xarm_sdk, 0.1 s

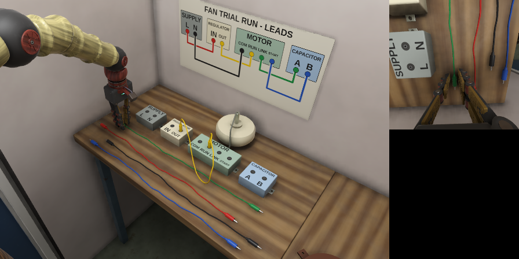R 688 400 841, 0 6 -100, -99 -11 0, 23. Base. Camera 264 -442 1597, 52 54 -66, 73 -69 1
arm.set_servo_cartesian([687.5, 399.8, 841.5, -179.8, 3.5, -83.7])
arm.set_gripper_position(145)
base.move(0.0, 0.0, 0.0)

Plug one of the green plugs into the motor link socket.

arm.set_servo_cartesian([687.5, 399.8, 839.6, -179.6, 3.8, -83.6])
arm.set_gripper_position(3)
base.move(0.0, 0.1, 0.0)
